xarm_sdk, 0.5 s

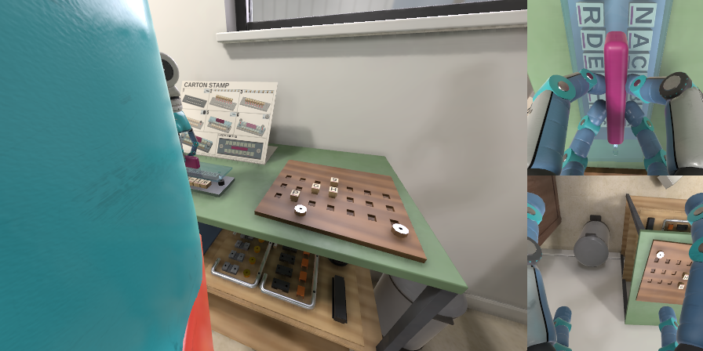R 450 -108 410, 0 0 -100, 0 100 0, 126, tips 0 -73 123, 72 0 123, 0 72 123, -72 0 123. L 151 598 84, -1 0 -100, 6 100 0, 20, tips 0 17 122, 16 0 122, 0 -16 122, -18 0 122. Base. Head 60 30. Camera 122 78 291, 43 75 -50, 87 -50 0
right.set_servo_cartesian([449.7, -107.6, 410.0, 179.9, -0.3, 180.0])
right.set_gripper_position(850)
right.move_thumb(0.0, -72.6, 123.2)
right.move_index(72.4, 0.0, 123.3)
right.move_middle(0.0, 72.4, 123.3)
right.move_ring(-72.4, 0.0, 123.3)
left.set_servo_cartesian([151.0, 597.6, 84.1, -179.9, -0.4, 176.4])
left.set_gripper_position(132)
left.move_thumb(0.0, 17.1, 122.1)
left.move_index(15.8, 0.0, 122.3)
left.move_middle(0.0, -15.8, 122.4)
left.move_ring(-17.5, 0.0, 122.2)
base.move(0.0, 0.0, 0.0)
head.move(59.9, 30.0)

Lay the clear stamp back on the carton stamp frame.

right.set_servo_cartesian([449.6, -107.7, 410.0, 179.9, -0.3, 180.0])
left.set_servo_cartesian([151.0, 597.3, 71.3, -179.9, -0.4, 176.4])
left.set_gripper_position(34)
left.move_thumb(0.0, -2.9, 110.9)
left.move_index(-11.6, 1.0, 103.8)
left.move_middle(-1.0, 13.2, 102.4)
left.move_ring(11.4, 1.0, 103.1)
base.move(0.1, 0.1, 0.0)
